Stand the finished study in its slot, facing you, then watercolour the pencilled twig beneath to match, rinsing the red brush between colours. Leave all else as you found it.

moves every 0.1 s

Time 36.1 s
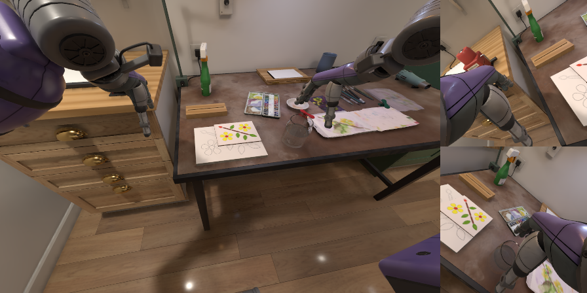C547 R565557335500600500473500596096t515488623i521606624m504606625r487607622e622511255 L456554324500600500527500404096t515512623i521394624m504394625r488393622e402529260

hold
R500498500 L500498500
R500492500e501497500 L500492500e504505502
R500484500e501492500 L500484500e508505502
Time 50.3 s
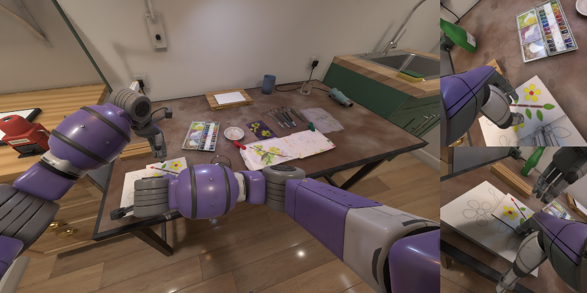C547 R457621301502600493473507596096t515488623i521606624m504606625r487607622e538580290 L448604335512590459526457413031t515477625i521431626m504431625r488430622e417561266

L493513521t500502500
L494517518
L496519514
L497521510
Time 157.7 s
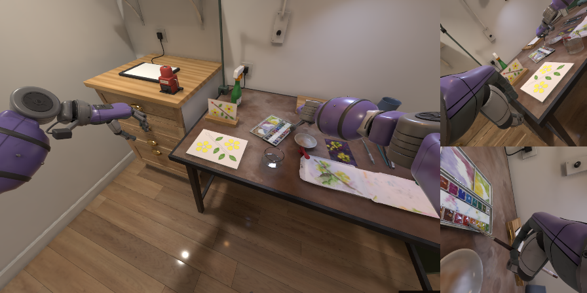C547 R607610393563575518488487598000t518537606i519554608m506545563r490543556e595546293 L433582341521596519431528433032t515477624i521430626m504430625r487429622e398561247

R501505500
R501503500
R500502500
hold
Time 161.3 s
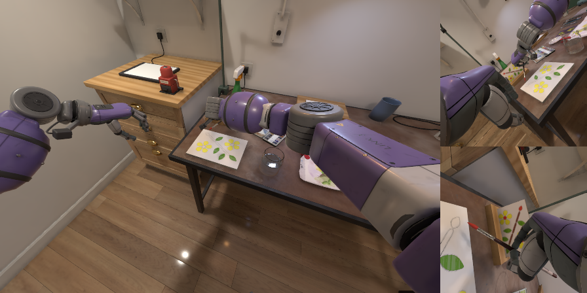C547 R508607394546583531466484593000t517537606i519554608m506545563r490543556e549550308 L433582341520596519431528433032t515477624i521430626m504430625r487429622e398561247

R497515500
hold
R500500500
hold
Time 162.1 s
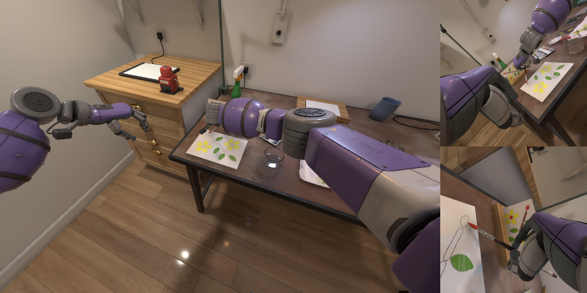C547 R507612394546583532465484592000t517537606i519554608m506545563r490543556e547552307 L433582341521596519431528433032t515477624i521430626m504430625r487429622e398561247

R502507501
R499504505
R494501507
R492500504
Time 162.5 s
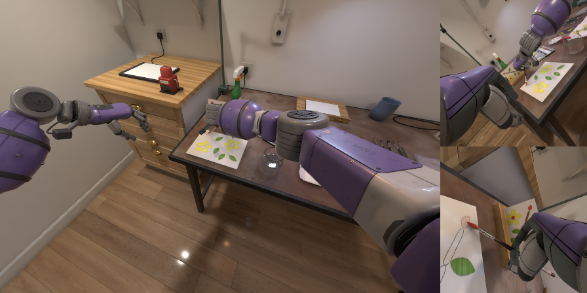C547 R506613396545583532465484592000t517537606i519554608m506545563r490543556e544553306 L433582341521596519431528433032t515477624i521430626m504430625r487429622e398561247

R494500499
R499500492e508497501
R504500488
R507500490
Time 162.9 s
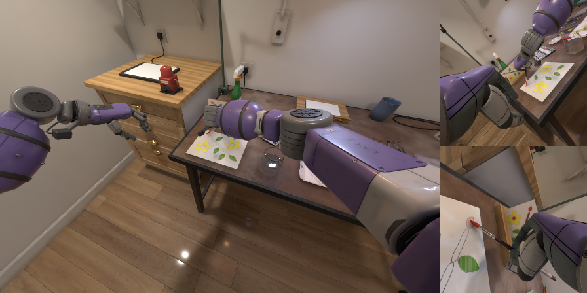C547 R506613393545583532465483592000t518537606i519554608m506545563r490543556e546553307 L433582341521596519431528433032t515477624i521430626m504430625r487429622e398561247

R508501496
R505500503
R501500508
R496499509
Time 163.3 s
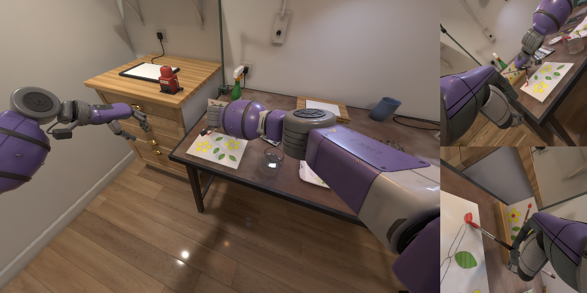C547 R508613394546583532465484592000t517537606i519554608m506545563r490543556e547553307 L433582341521596519431528433032t515477624i521430626m504430625r487429622e398561247

R494499507
R495500503
R497501499
R500501495
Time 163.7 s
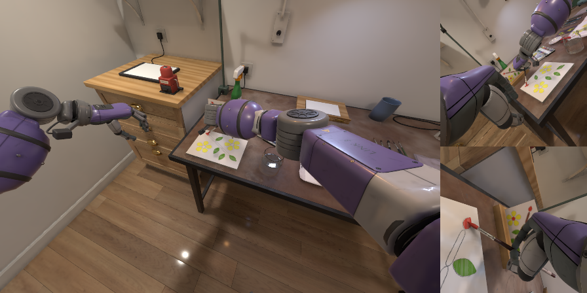C547 R506613395545583532465484592000t517537606i519554608m506545563r490543556e544553306 L433582341521596519431528433032t515477624i521430626m504430625r487429622e398561247

R502499494
R501495494
R498490492
R496490480
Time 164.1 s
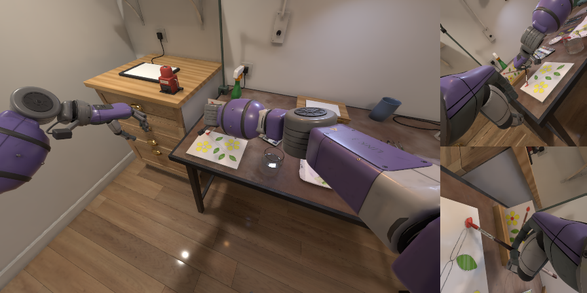C547 R506611392546583532465483592000t518537606i519554608m506545563r490543556e547552307 L433582341521596519431528433032t515477624i521430626m504430625r487429622e398561247

R494492466e522496501
R494499458e521500499
R494504459e515502498
R496505472
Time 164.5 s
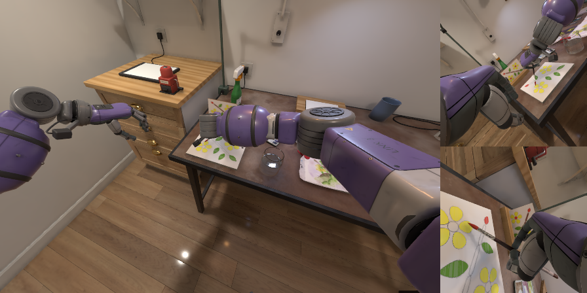C547 R503610377545583533465483592000t518537606i519554608m506545563r490543556e556552307 L433582341521596519431528433032t515477624i521430626m504430625r487429622e398561247

R498502486
R500501496
R500500499
hold
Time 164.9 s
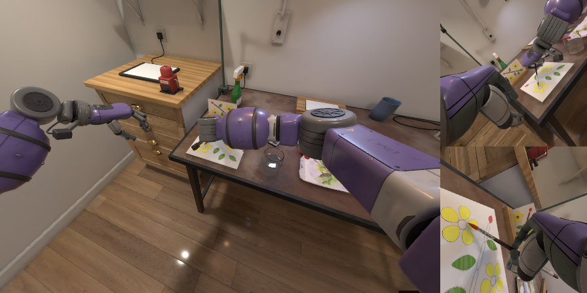C547 R503610373546583532465483592000t518537606i519554608m506545563r490543556e557552306 L433582341521596519431528433032t515477624i521430626m504430625r487429622e398561247

hold
R499503500
R499505499
R500506499
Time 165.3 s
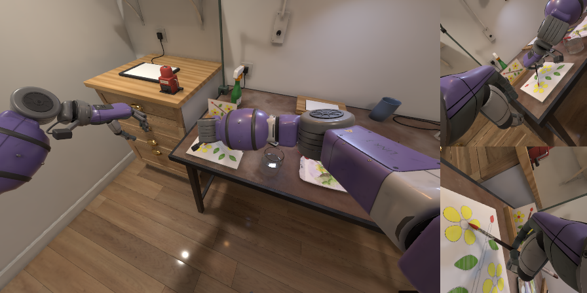C547 R503611373546583532465484592000t518537606i519554608m506545563r490543556e556553306 L433582341521596519431528433032t515477624i521430626m504430625r487429622e398561247

R502505500
R499504499
R497502497
R498501493
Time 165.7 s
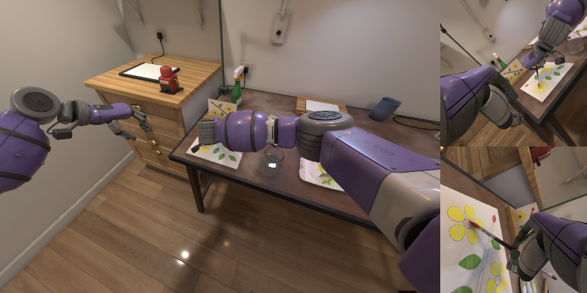C547 R502613372546583532465483592000t518537606i519554608m506545563r490543556e556554306 L433582341521596519431528433032t515477624i521430626m504430625r487429622e398561247

R501500491
R505500493
R507500498
R505501505
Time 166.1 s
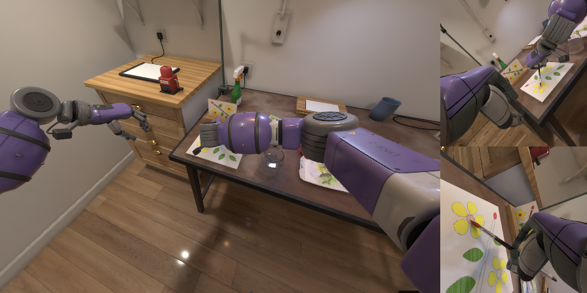C547 R504613370546583532465483592000t518537606i519554608m506545563r490543556e558554306 L433582341521596519431528433032t515477624i521430626m504430625r487429622e398561247

R502500509
R498500509
R495499506
R494500501
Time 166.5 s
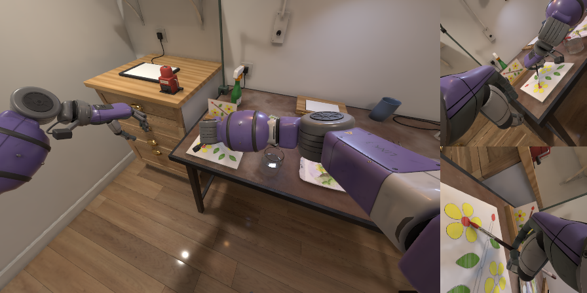C547 R503613373546583532465484592000t517537606i519554608m506545563r490543556e557554306 L433582341521596519431528433032t515477624i521430626m504430625r487429622e398561247

R496500496
R500500493
R502500493
R503500497
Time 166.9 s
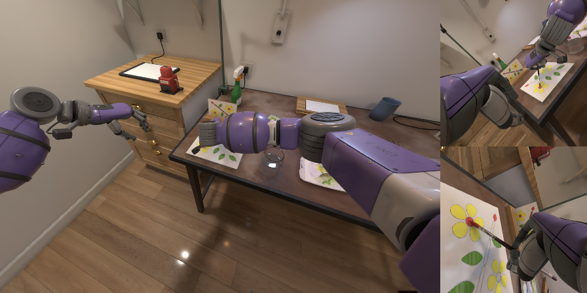C547 R503613371545583532465484592000t518537606i519554608m506545563r490543556e557554306 L433582341521596519431528433032t515477624i521430626m504430625r487429622e398561247

R502500500
R502495501e502494502
R505490501
R521489502
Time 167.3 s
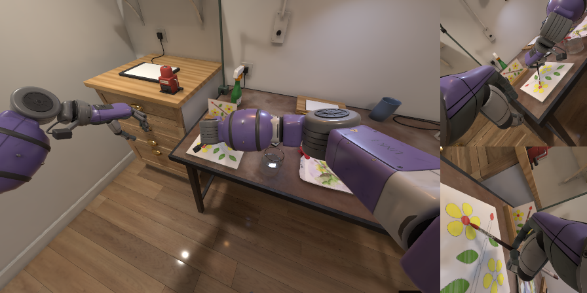C547 R505610371546583532465484592000t518537606i519554608m506545563r490543556e559552306 L433582341521596519431528433032t515477624i521430626m504430625r487429622e398561247

R538492505
R547495506
R548499506e538492491
R546503506e535492490
